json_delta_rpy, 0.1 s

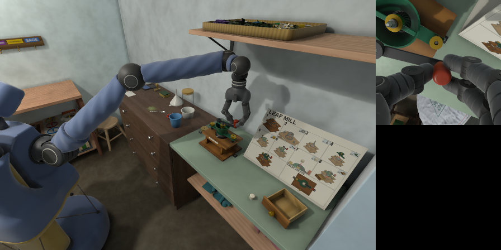R 250 -1116 222, -4 -4 -100, -29 -95 5, 8, tips 0 -16 176, 15 15 177, -15 15 177. Base. Camera -509 -1015 699, 82 14 -56, 16 -99 -2

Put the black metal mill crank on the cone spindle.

{"arm": {"position": {"x": 1.4, "y": -3.5, "z": -1.2}, "rotation": {"roll": -0.2, "pitch": 0.0, "yaw": -5.3}, "grip": 0.00}}
